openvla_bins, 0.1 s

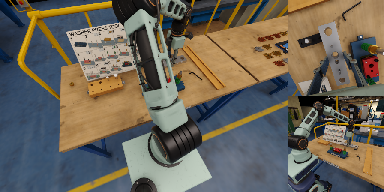R 173 -234 773, 0 53 85, 34 80 -49, 55. Base. Camera 626, 0 -53 -85

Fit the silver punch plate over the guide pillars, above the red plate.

128 128 128 128 128 128 85 128 132 128
